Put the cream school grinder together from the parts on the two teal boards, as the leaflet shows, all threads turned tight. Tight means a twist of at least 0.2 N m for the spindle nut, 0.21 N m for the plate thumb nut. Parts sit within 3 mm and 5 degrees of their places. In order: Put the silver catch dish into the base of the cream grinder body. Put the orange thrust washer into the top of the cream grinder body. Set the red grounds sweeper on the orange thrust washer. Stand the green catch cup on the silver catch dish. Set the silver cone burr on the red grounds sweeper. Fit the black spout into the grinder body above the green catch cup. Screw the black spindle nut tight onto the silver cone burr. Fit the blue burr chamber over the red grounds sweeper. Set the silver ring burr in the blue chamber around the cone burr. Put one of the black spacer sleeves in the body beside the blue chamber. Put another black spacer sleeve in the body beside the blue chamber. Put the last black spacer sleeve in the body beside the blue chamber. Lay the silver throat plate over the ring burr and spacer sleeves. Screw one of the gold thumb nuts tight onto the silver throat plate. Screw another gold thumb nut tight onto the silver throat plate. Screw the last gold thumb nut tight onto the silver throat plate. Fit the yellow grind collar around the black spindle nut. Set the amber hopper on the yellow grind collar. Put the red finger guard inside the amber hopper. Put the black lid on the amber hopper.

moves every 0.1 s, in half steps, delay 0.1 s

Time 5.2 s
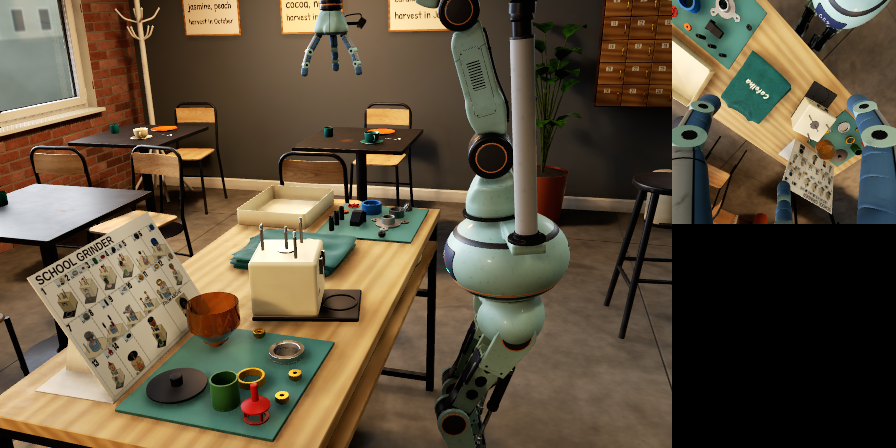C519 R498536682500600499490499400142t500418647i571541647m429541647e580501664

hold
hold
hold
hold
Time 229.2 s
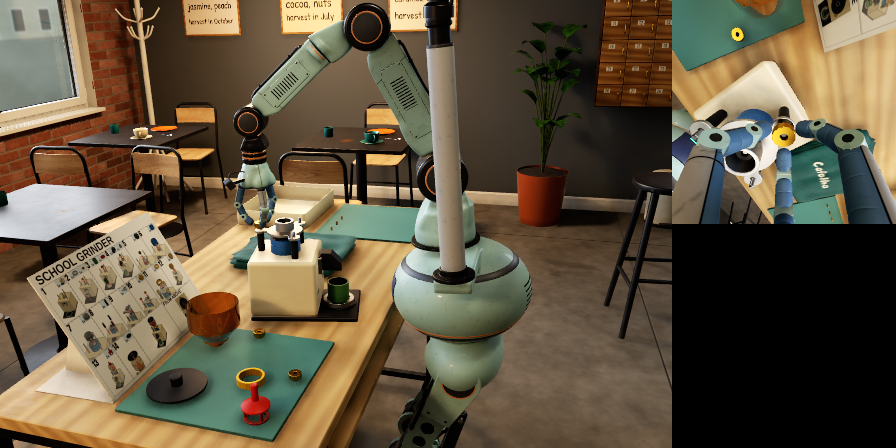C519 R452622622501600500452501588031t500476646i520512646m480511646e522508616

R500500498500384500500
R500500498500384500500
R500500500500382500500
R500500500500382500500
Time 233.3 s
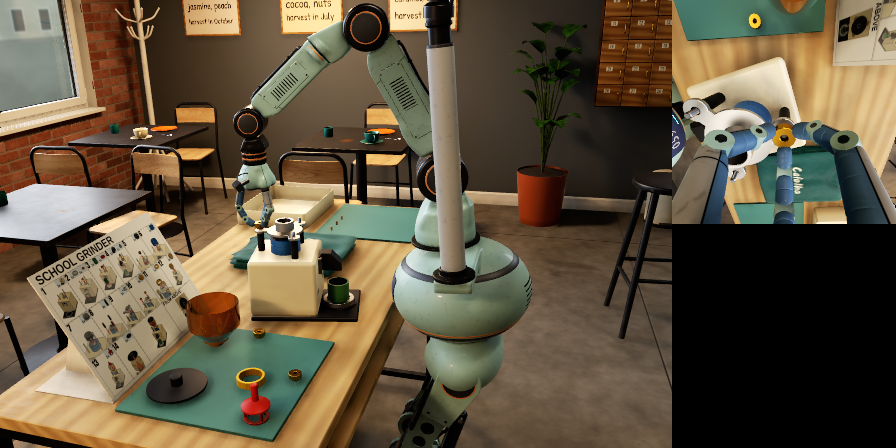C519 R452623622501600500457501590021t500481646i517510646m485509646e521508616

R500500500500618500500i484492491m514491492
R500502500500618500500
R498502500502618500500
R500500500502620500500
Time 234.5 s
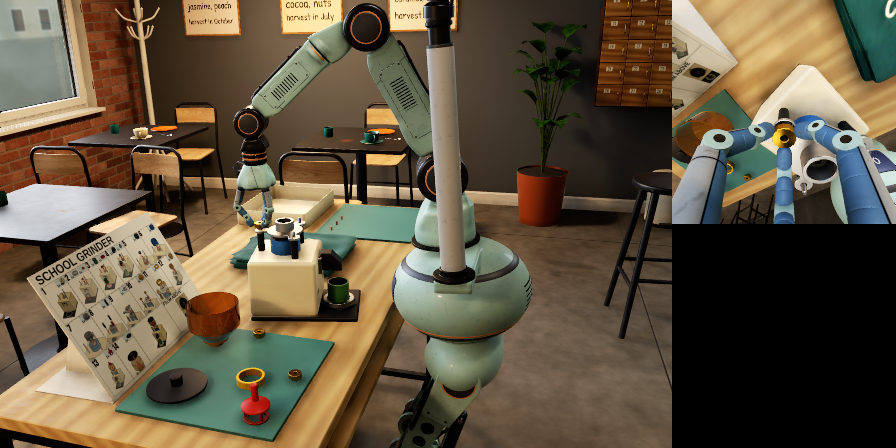C519 R452623622501600499599500514026t500479646i518511646m482511646e521508616

R500500500500492500500t500500499
R500496500500450500500t500501500
R500494500500406500500
R500496500498386500500
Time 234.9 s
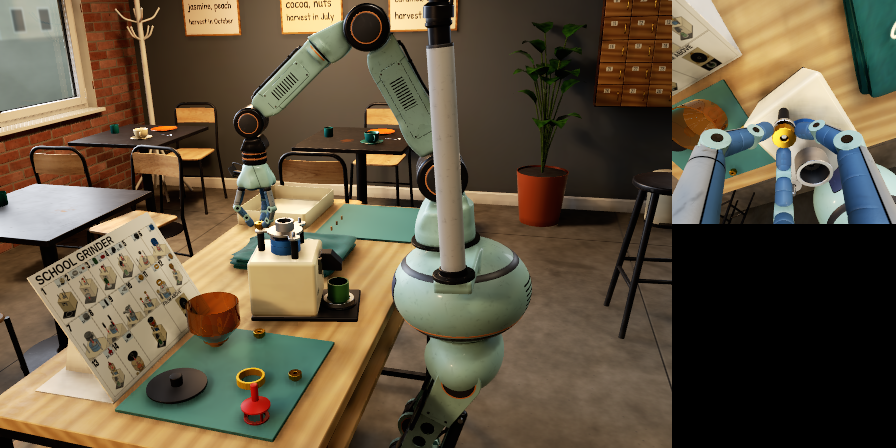C519 R452623622501600499592500540027t500478646i518512646m481510646e521508616

R500498500498384500500
R500500500500382500500t500499500i501500500m499501500
R500500500500382500500t500498500m498501500
R500500500500382500500i502500500
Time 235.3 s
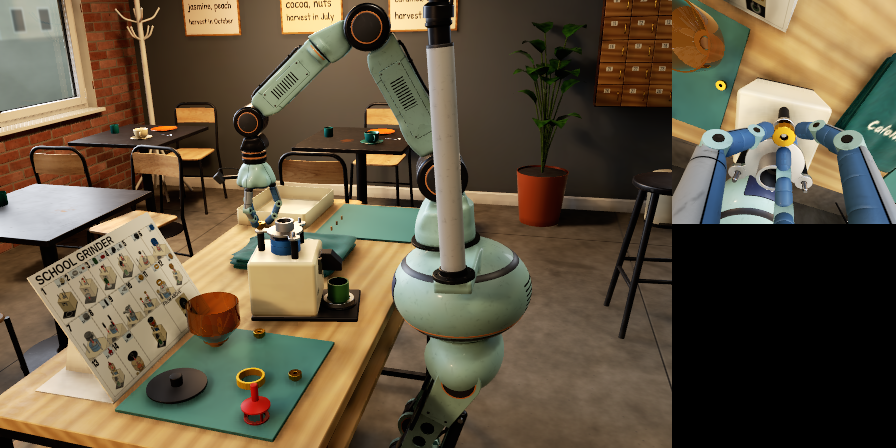C519 R452622622501600499528500596027t500478646i519512646m481510646e522508616

R500500500500384500500m499501500
R500500500500382500500t500499501
R500500500500382500500
R500500500500382500500
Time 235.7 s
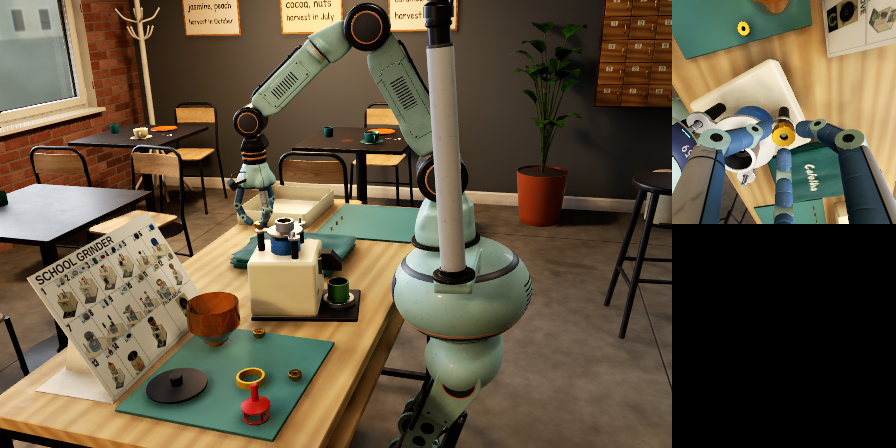C519 R452622622501600500443501582031t500476646i520512646m480511646e522508616

R500500500500380500500i500500501
R500500500500382500500m499500501
R500500500500384500500
R500500500500384498500
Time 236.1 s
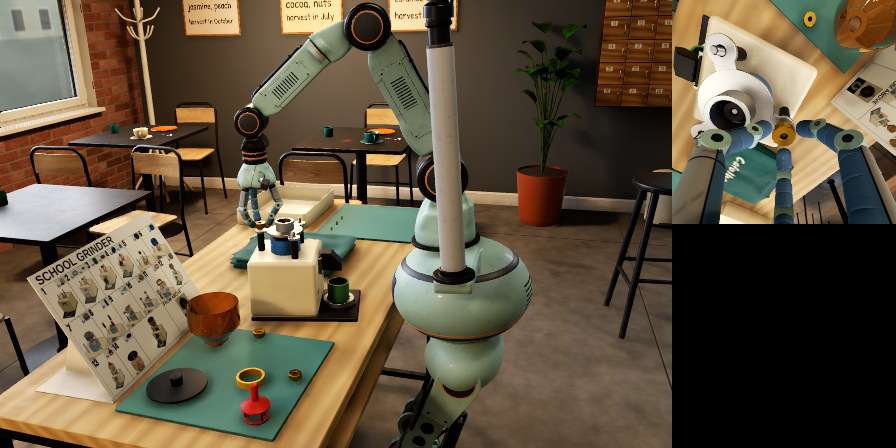C519 R452622622500600500400500507031t500476647i521512647m479512647e522508615

R500500500500382498500
R500500500500382500500
R500500500500382500500
R500500500500382500500
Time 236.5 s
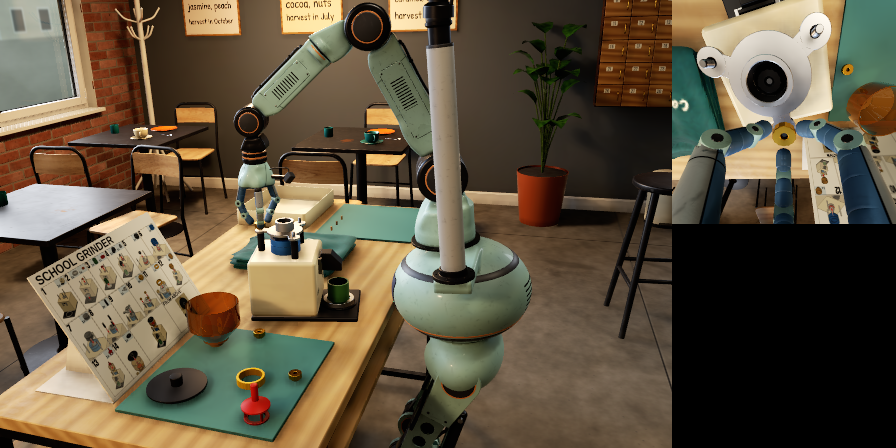C519 R452622622500600500432500427032t500476647i521512647m479512647e522508616

R500500500500382500500
R500500500500384500500
R500500500500384500500
R500500500500382500500
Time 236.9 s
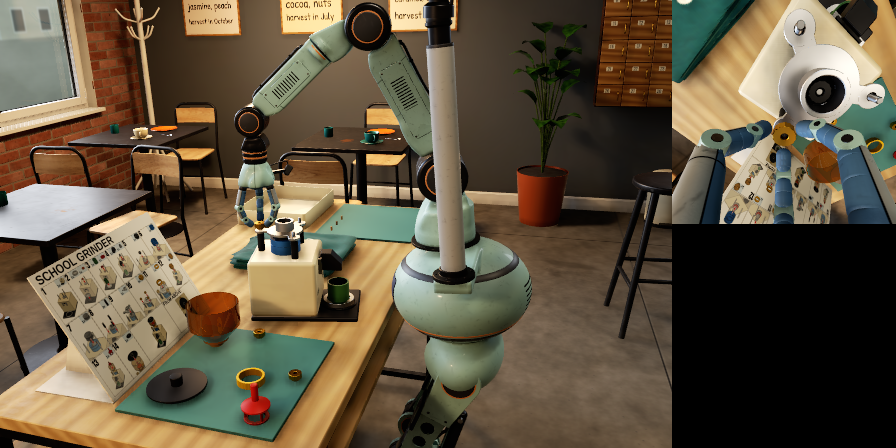C519 R452622622500600500525500403032t500476647i520512647m479512647e522508616

R500500500500382500500
R500500500500382500500
R500500500500392500500t500506500i495497500m505497500
R500502500500430500500
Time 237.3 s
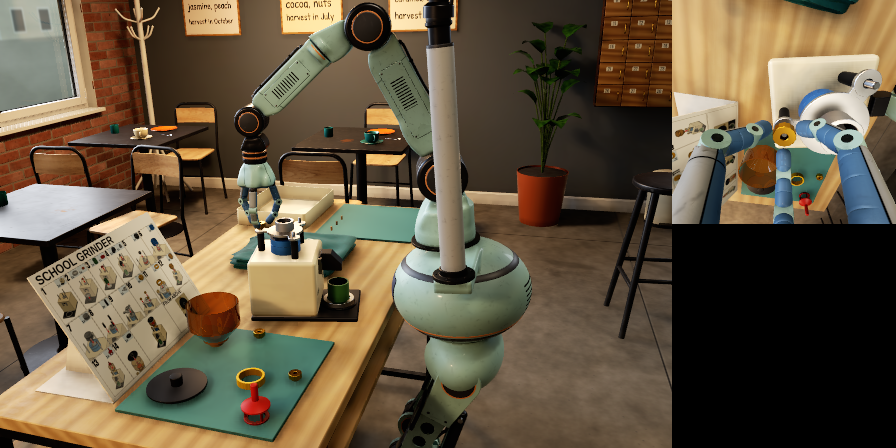C519 R452622622500600499590500457030t500477647i520511647m479511647e522508616

R500504500t500506500i495497500m506497500
Rt500502499i497498498m503499498
R500502500500500500500t500505497i492495496m508496496
Rt500510494i486492492m513493492
Rt500511495i485491492m514493493
R500502500500508500500t500508497i488493494m511494495
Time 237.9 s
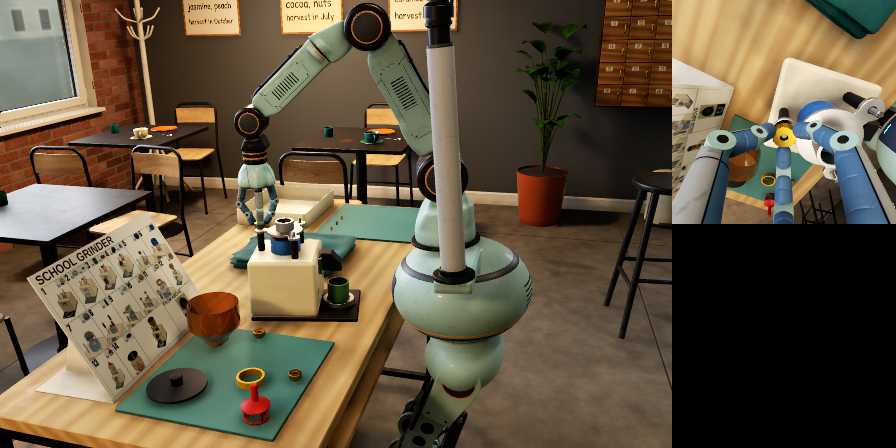C519 R452623622500600499594500467021t500482646i517510646m483509646e522508616

R500502500500550500500m511495495
R500502500500594500500t500509496i487493493m512494494
R500502500500614500500t500510495i485492492m514493493
R500502500500620500500t500512495i483491491m515491492
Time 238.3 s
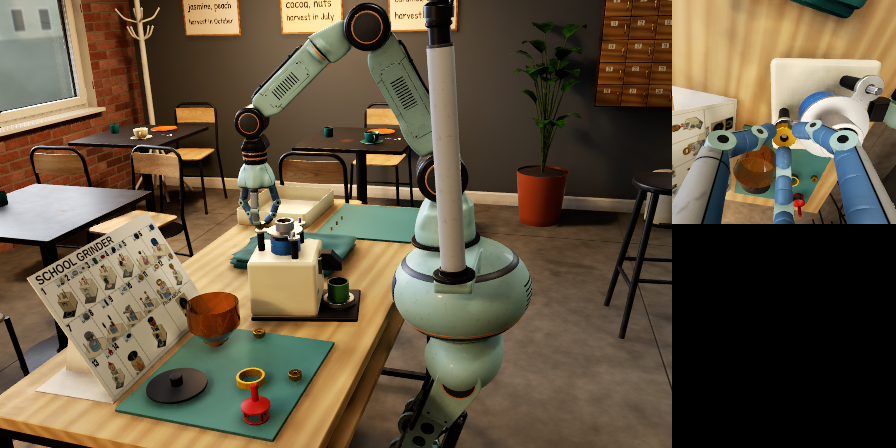C519 R452623622500600499569500428021t500482646i517509646m484509646e522508616

R500502500500620500500t500511495
R500502500500618500500i483492491
R500502500500618500500t500509496i485493493m514493493
R500502500500618500500t500505498i490496496m508496496
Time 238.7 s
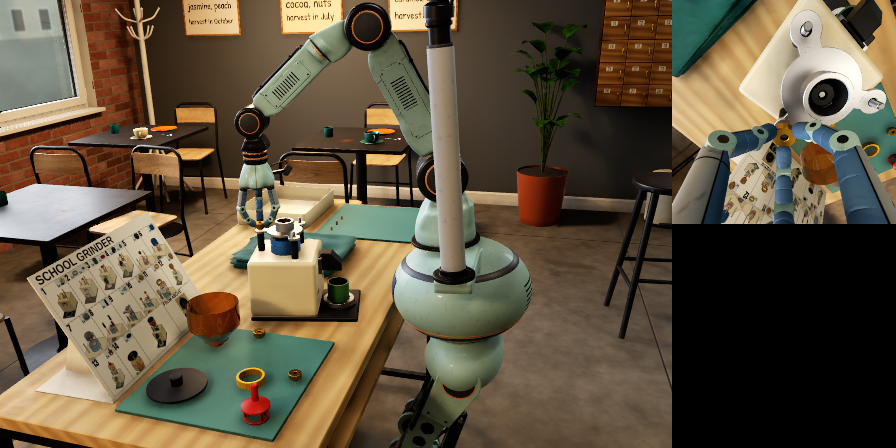C519 R452623622500600500498500400020t500483646i517509646m484509646e522508616

R500502498500620500500t500503499i493497497m505497498
R500502498500620500500
R498502500500618500500
R498502500500618500500t500505498i492497497m507497497
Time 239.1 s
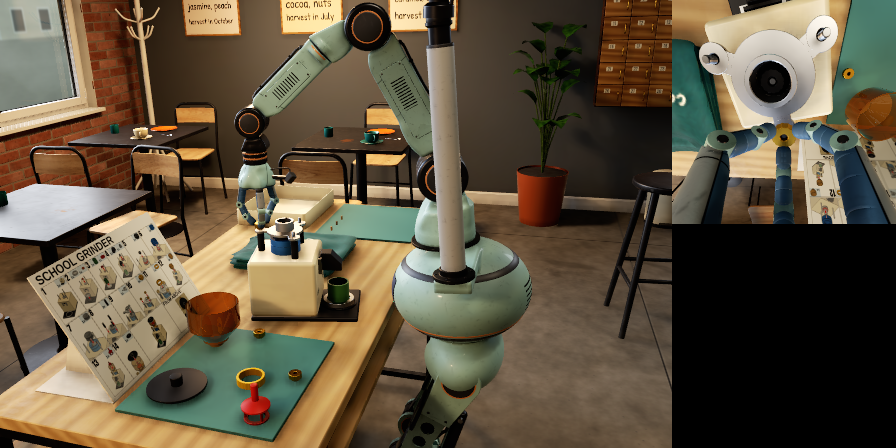C519 R452623622500600500414500449022t500481646i517509646m483509646e522508615

R500502500500616500500t500506497i490496496m508496496
R500502500500620500500t500507497i489496495m509495496
R498502500500618500500i488495494m510494495
R498502500500618500500t500508497i487494494m511494495
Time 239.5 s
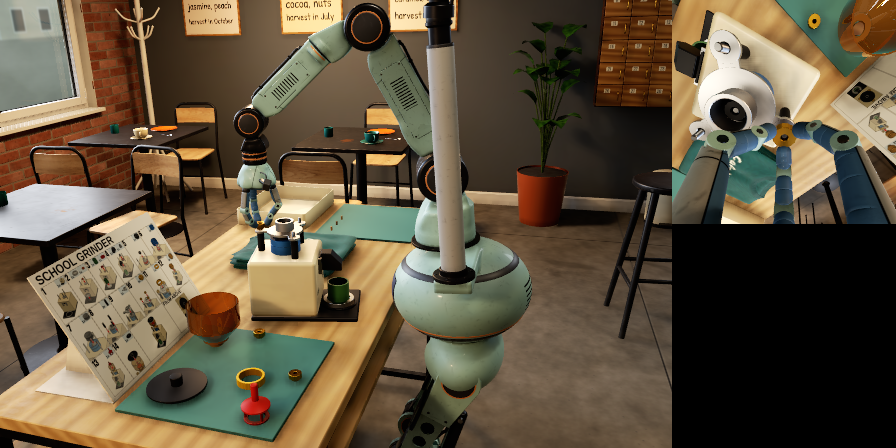C519 R452623622501600500406501534021t500482646i517509646m484509646e521508615

R500502500500618500500
R500502502500616500500
R500502502500618500500
R500502500500618500500
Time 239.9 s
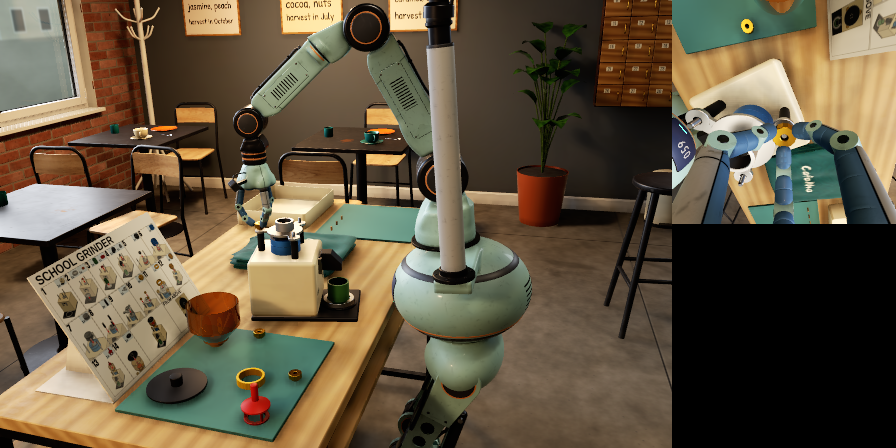C519 R452623622501600499468501595021t500482646i517509646m484509646e521508616

R500502500500618500500
R500502502500618500500
R500502502502618500500
R500502500502618500500t500504498i492498497m506497497
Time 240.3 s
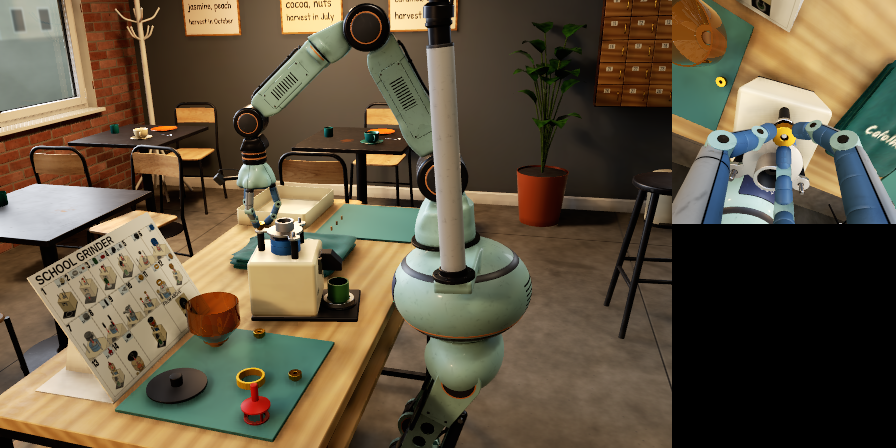C519 R452623622501600499544501590021t500482646i517509646m484509646e521508616

R500502500500618500500
R500502500500610500500t500503499i494498498m504498498
R500502500500566500500t500501499i498499499m502499499
R500502500500526500500t500499500i501500500m499500500
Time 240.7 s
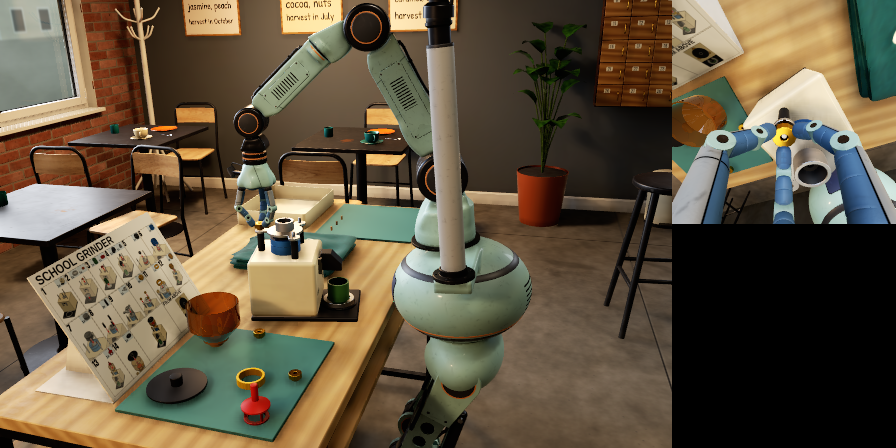C519 R452623622500600499598500519022t500481646i517510646m483509646e522508616

Rt500497500i502501500m498501500
Rt500497500i502502500m497501500
hold
hold
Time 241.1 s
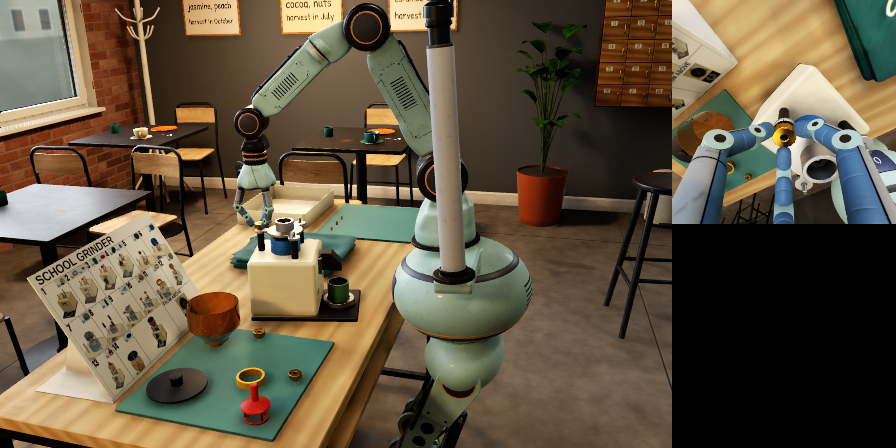C519 R452623622500600499599500514027t500478646i519511647m481510646e521508616

Rt500499500m499501500
R500500500500492500500t500498500
R500496500500450500500i501500500
R500494500500406500500
R500496500500386500500
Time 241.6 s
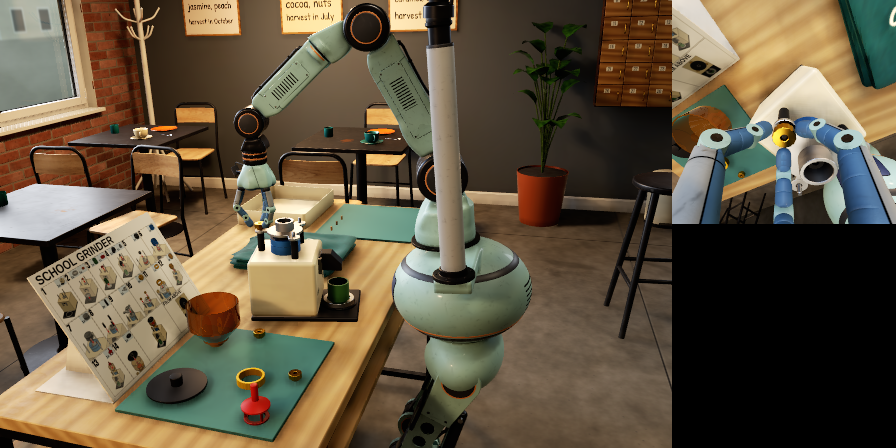C519 R452623622501600499592500539031t500476646i520512647m480511646e522508616

R500498500500382500500
R500500500500382500500
R500500500500382500500
R500500500500382500500
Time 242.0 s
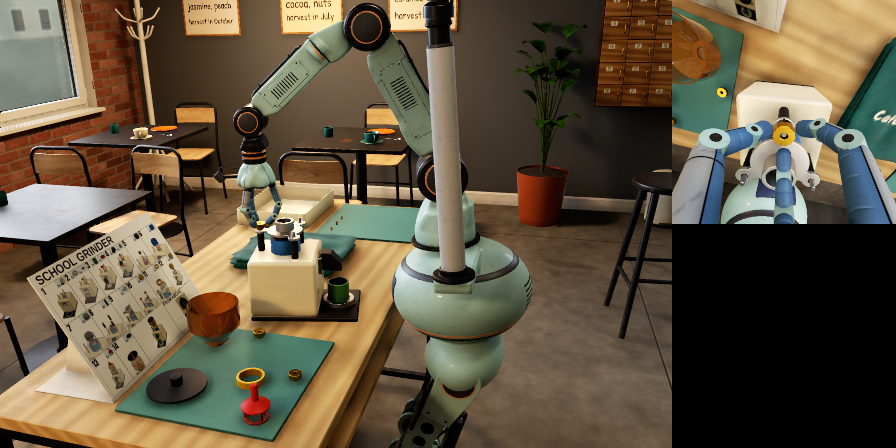C519 R452622622501600499528500596031t500476646i521511647m480511646e522508616

R500500500500382500500
R500500500500382500500
R500500500498384500500
R500500500500380500500
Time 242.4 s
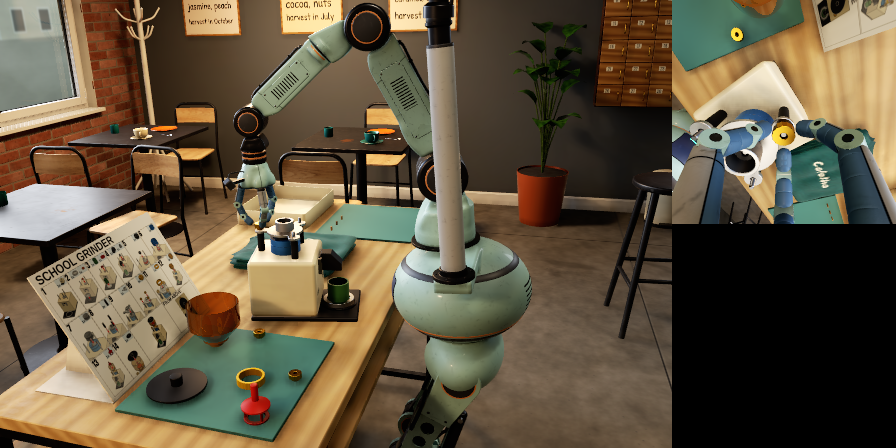C519 R452622622501600500453500588031t500476646i521511647m480511646e522508616

R500500500500384500500
R500500500500382498500
R500500500500382500500
R500500500500382500500
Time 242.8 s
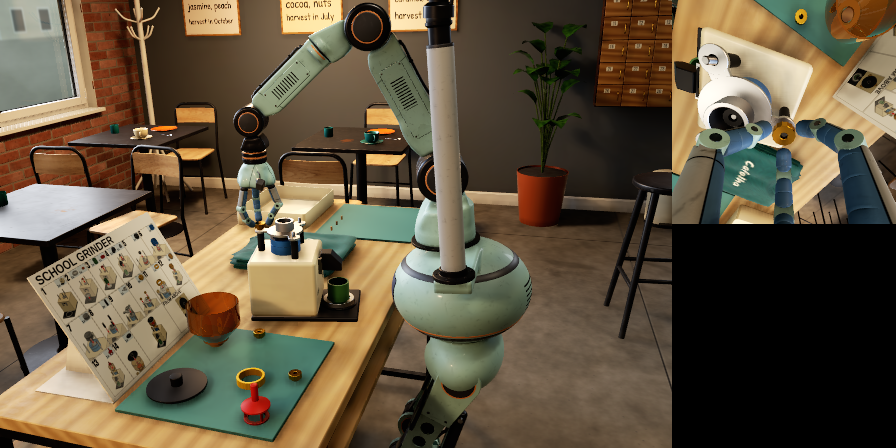C519 R452622622501600500400501507031t500476646i521511647m480511646e522508615

R500500500500382500500
R500500500500384500500
R500500500500384500500
R500500500500382500500
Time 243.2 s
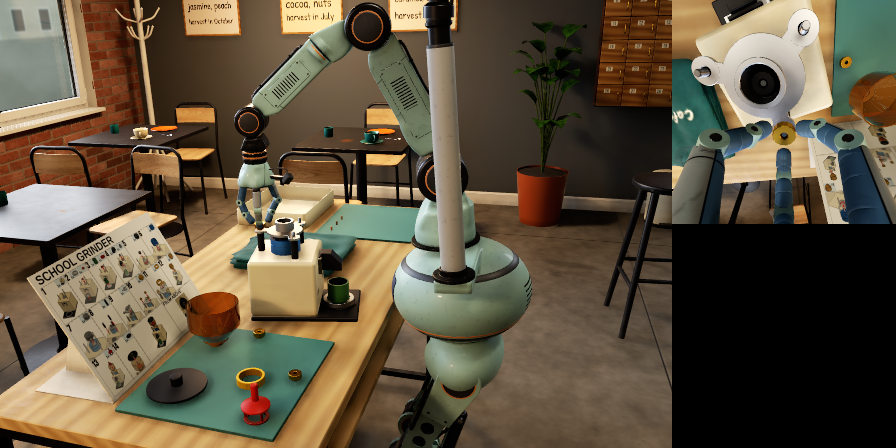C519 R452622622500600500432500427031t500476646i521511647m480511646e522508616

R500502500500382500500
R500500500500382500500
R500500500500384500500
R500500500500382500500
